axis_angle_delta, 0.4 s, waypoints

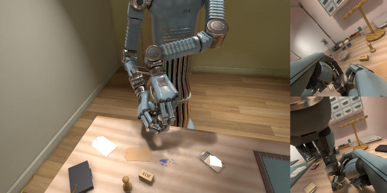R 539 -177 100, 39 77 -50, 90 -45 1, 38, tips 15 65 127, 26 119 128, 6 120 128, -10 64 58, -22 62 51. L 546 -175 141, 0 2 -100, -99 -14 -1, 41, tips 17 -60 127, 26 -118 128, 6 -118 127, -10 -65 58, -22 -62 51. Camera 1008 -286 591, -80 7 -60, 13 99 -5

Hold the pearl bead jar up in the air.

right position: 0.0 0.1 0.1; rotation: -0.71 -0.61 0.35 0.2; gripper: 2.3; thumb: 0.2 2.4 -0.5; index: -0.2 -2.0 -0.3; middle: 0.0 -2.0 -0.4; ring: 0.0 0.0 0.0; little: 0.0 0.0 0.0
left position: 0.0 0.4 -0.3; rotation: 0.00 0.02 -1.00 42.0; gripper: 2.6; thumb: 0.1 -1.8 -0.2; index: -0.2 1.3 -0.1; middle: 0.0 1.3 -0.4; ring: 0.0 0.0 0.0; little: 0.1 0.0 0.0
